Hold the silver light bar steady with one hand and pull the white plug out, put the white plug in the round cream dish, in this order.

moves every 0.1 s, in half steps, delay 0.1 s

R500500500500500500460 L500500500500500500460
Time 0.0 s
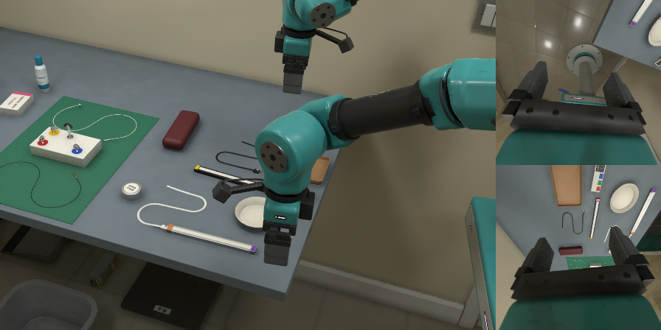C539 R529667533500600501483501401094 L519683428500600500518500598094

R492506494500488500460 L498504505501500503460
R478514486503472499460 L492510514502502505460
R461524474505452498460 L485518524502502510460
R448532465507434499461 L481526533502502514464
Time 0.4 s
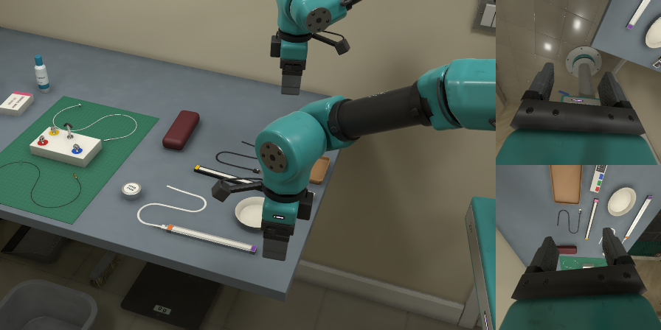C539 R526669531500600502497502400069 L518684430497600500518500598070

R434538457509418500500 L478530540503504517500
R425544451510408498500 L473532545505504518500
R422548450512404499500 L472536547506504520500
R418548448512400499500 L472538549505504522500
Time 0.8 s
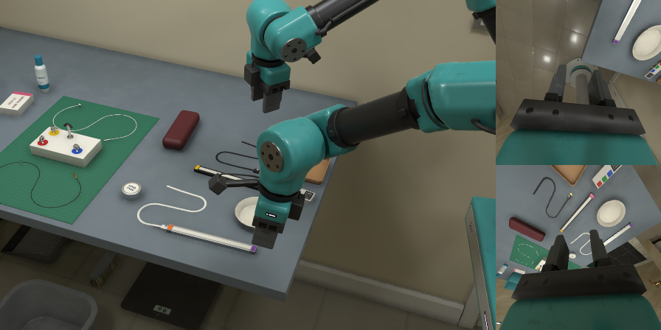C539 R511678521499600509557508418034 L512691439485599503521500598038

R419546446509400500500 L472536549505504522500
R420548449509402500500 L471536546506504520500
R418548448511400500500 L472536547506504520500
R421546447512402499500 L472536547506504520500
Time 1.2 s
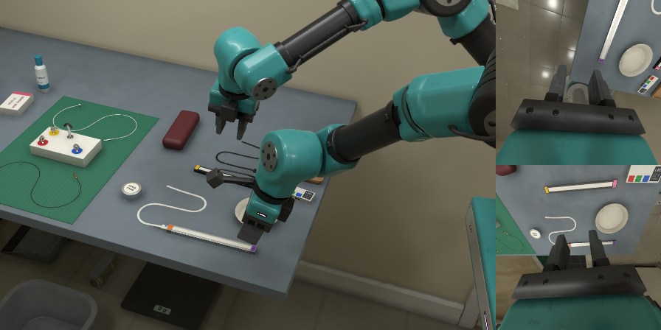C539 R493689510492599513598510481034 L506699450470595508524500597038

R421546447510404498500 L472538547506504520500
R424546449509406500500 L472536542506504520500
R427546452509408500500 L475536541505504518500
R430552451509408500500 L474538539505504518500
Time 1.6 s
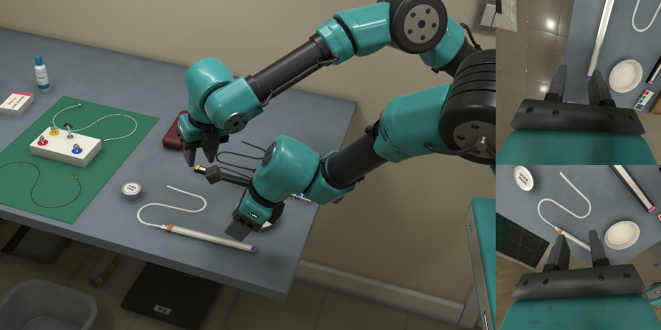C539 R477698498485598513586507551034 L500707460456589512527500596038

R433560450509410500500 L471538540506504520500
R439566451509418500500 L472540538507504519500
R450568456506436501500 L474540534505504513500
R463564466502466501500 L477536527
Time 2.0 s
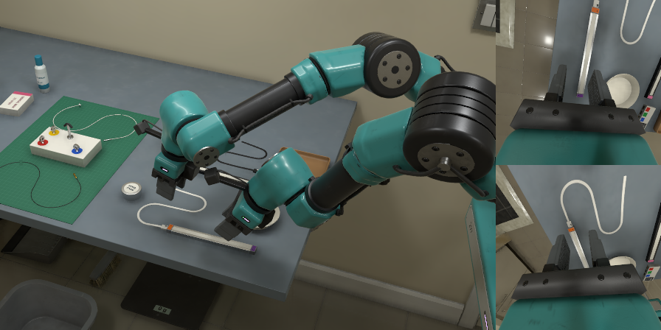C539 R463712488480598508538500593034 L494716469446582517529500596038

R478552477 L482526520501500503500
R489540486 L487520514
R496524494 L492512507
R499510497
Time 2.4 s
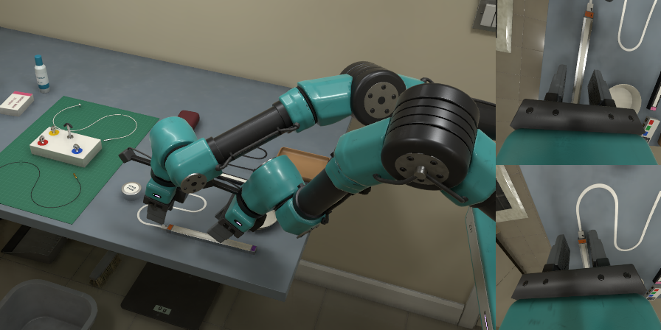C539 R459723483480598506529500596034 L491721473444581517530500596038

hold
R500500500
hold
R499504502 L498504504
R495516506 L496516509
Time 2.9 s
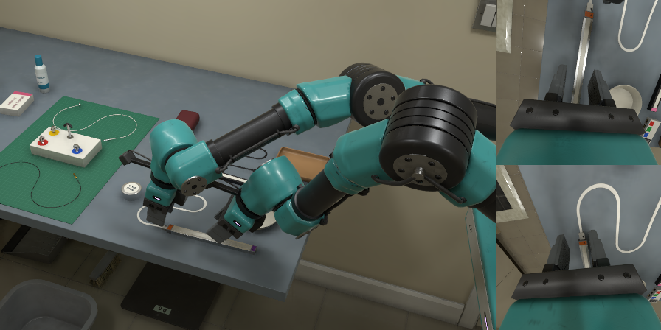C539 R458723483479598506530500596034 L491722473444581517530500596038

R493530510 L495526511
R496536509 L494530508
R498534505 L496530505
R498526504 L499522502
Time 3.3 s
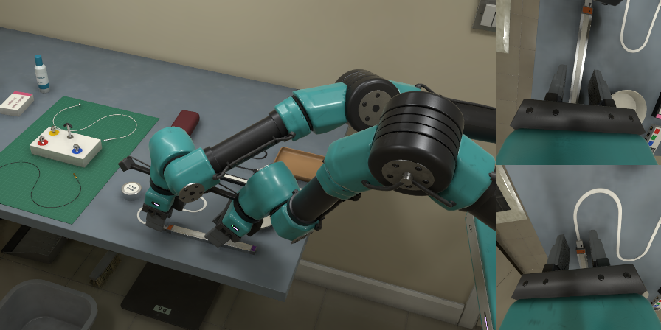C539 R457730485480598506530500596034 L490727475444581517530500595038

R499514502 L500514500
R500506500
hold
hold
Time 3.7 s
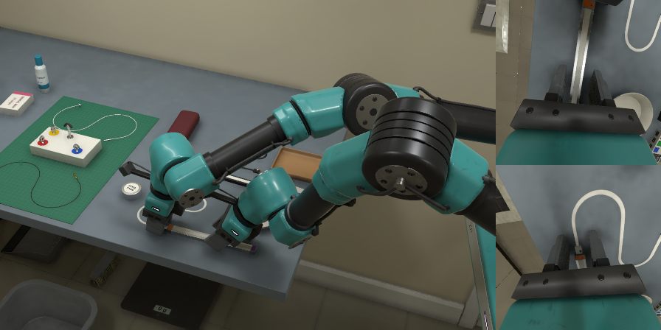C539 R457733485479598506530500595034 L490730475444581517530500595038

R500500500
R500500500500500500465 L500500500500500500462
hold
hold
hold
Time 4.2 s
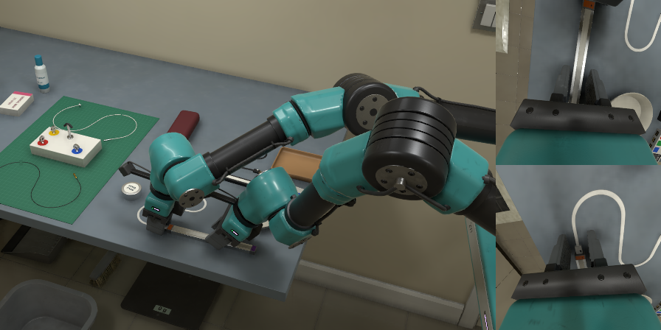C539 R457733485479598506530500595025 L490730475444581517530500595024

hold
hold
R499500502
R497500503
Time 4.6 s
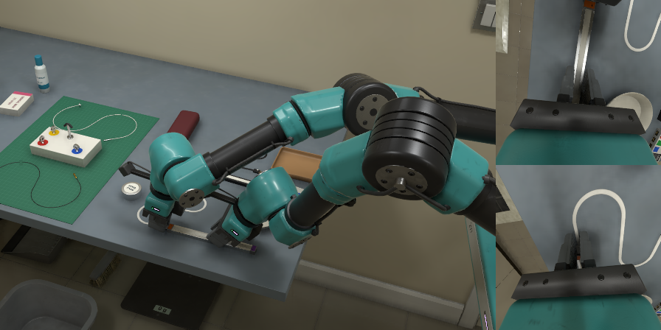C539 R457733485479598506530500595010 L490730475444581518530500595017

R492500503
R490500502
R487500505
R486500507
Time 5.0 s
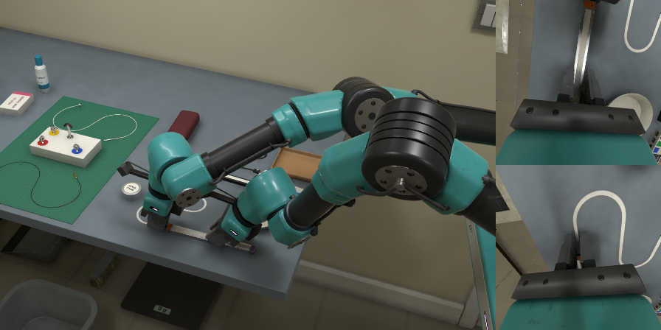C539 R456733485480598506530500596010 L489730475444581518530500595017

R487500505
R488500501
R490500502
R495500502
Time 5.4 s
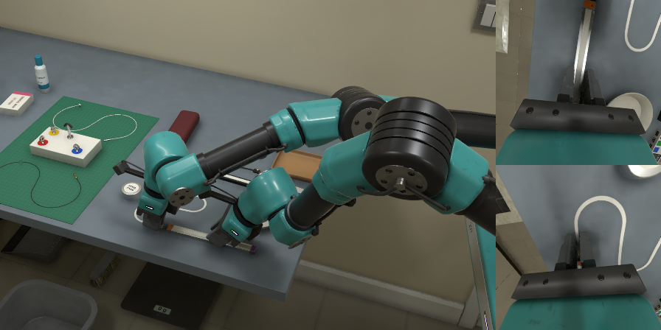C539 R454733486480598506530500595010 L490730475444581517530500595017

hold
hold
R498486499 L500500500500500500519
R500470500 L500498500
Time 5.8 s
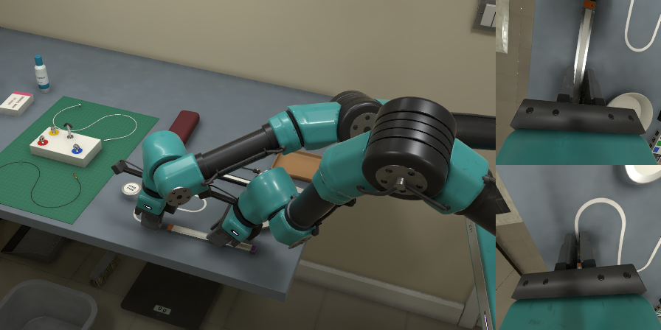C539 R453733486479598506530500595010 L490730475444581517530500595017

R504452500500498500500 L500490500
R513442501 L500478500
R531438505500496500500 L498460495
R551440510500494500500 L498446490
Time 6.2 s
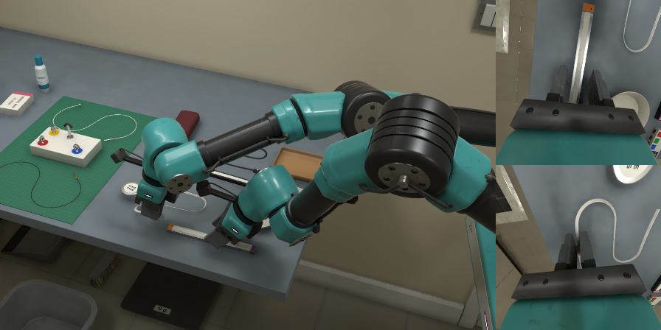C539 R454723486479598506529500596010 L490727475444581517530500595036

R568454511500494500500 L494442469499500497500
R580472512500494500500 L490446443499500493500
R586486513501492498500 L489454427498500490500
R585490512499492497500 L490468425497500488500
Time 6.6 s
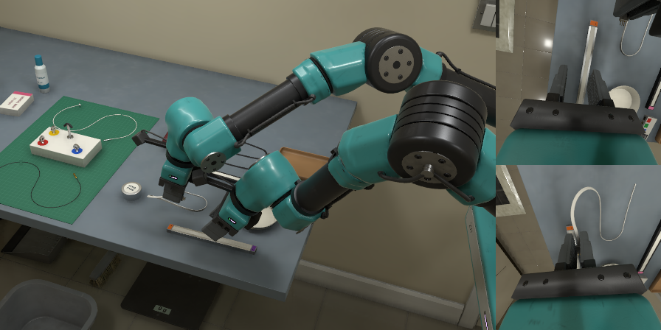C539 R468713488478597506524500597010 L488716468446582517530500596036

R580494512499494497500 L489478423495500487500
R580496512500494500500 L487480422495500487500
R582496513500494500500 L488480424495498487500
R588496513501494498500 L490480425495498487500
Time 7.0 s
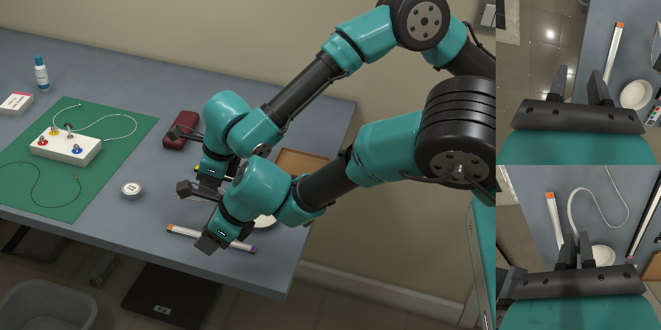C539 R486712491478598504519500598010 L486710451454588515530499595036

R586506513499492497500 L492482435494500489500
R585518512498492499500 L491484446495500491500
R565532512 L494492469496500494500
R542542508501498498500 L499498488
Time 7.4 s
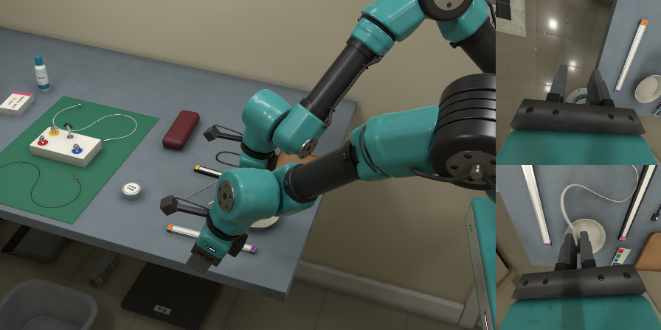C539 R505713494478598503514500599010 L484706437462592513530499595036

R523542504
R509532500
R502516501
R500506500
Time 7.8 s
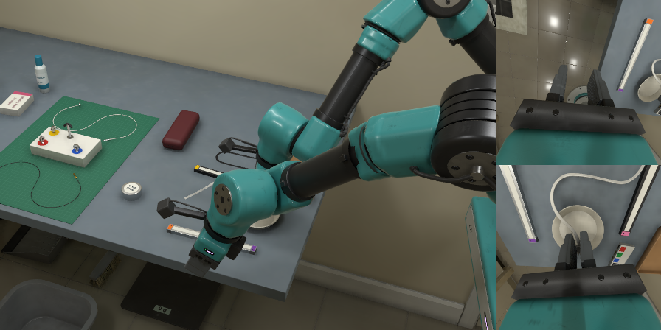C539 R511721495479598503513500599010 L484706435463592512530500595036

hold
hold
R499514502
R499530502
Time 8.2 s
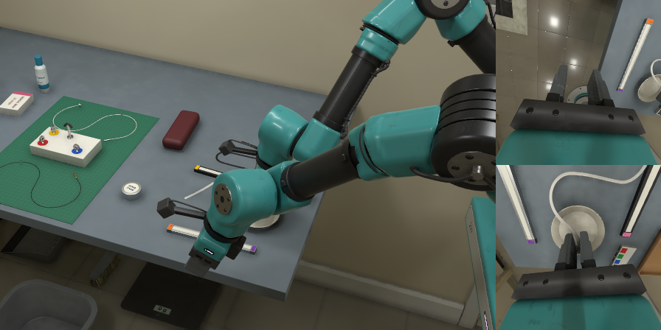C539 R511722495479598503513500599010 L484706435463592512530500595036

R499538502
R499534502499500502500
R499524502
R500516500
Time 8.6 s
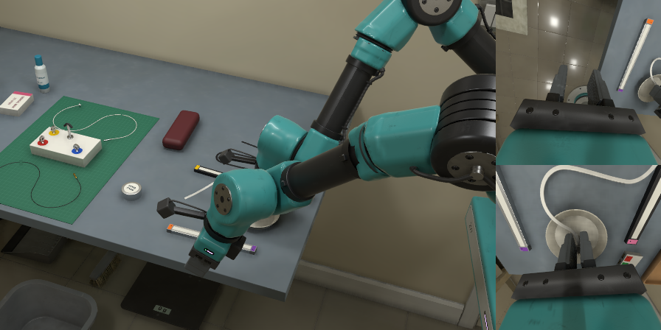C539 R511729495479598503513500599010 L484706435463592512530500595036

hold
hold
R500500500
hold
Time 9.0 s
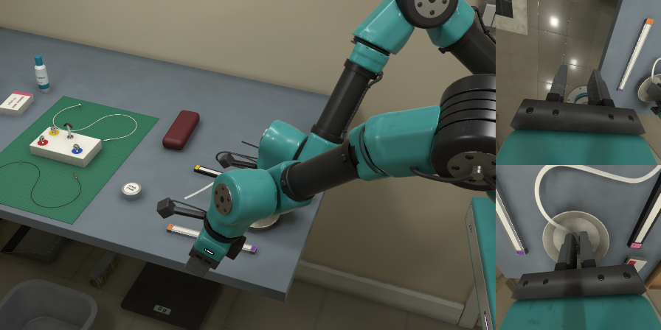C539 R511731495478598503513500599010 L484706435463592512530500595036

R500500500500500500514
hold
hold
hold
R500498500
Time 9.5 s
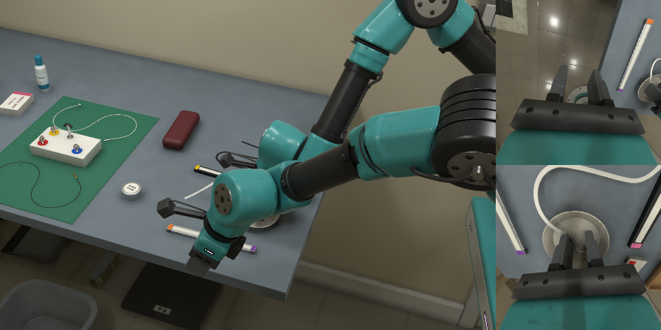C539 R511731495478598503513500599024 L484706435463592512530500595036

R500488500
R500476500
R500460500
R500446500
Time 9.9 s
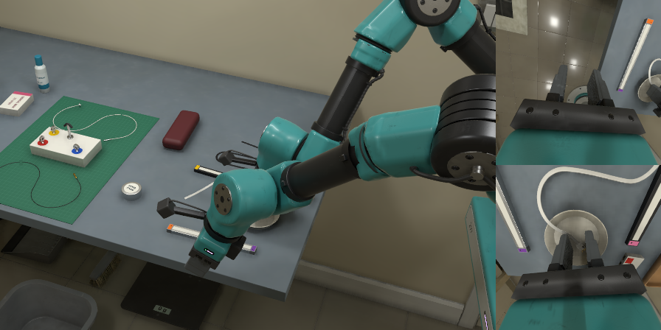C539 R511729495478598503513500599024 L484706435463592512530500595036

R505432504
R508428510
R513430519
R517436525
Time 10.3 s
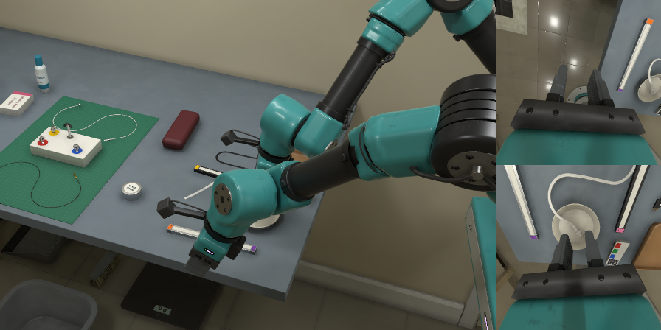C539 R512715496478598502513500599024 L484706435463592512530500595036

R517450525
R515464520
R508480510
R503494503
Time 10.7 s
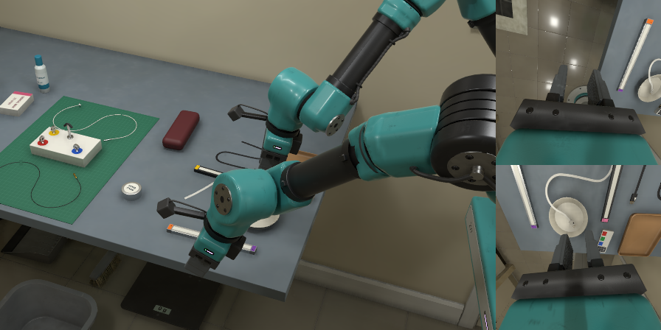C539 R515703501478598502513500599024 L484706435463592512530500595036

hold
hold
hold
hold
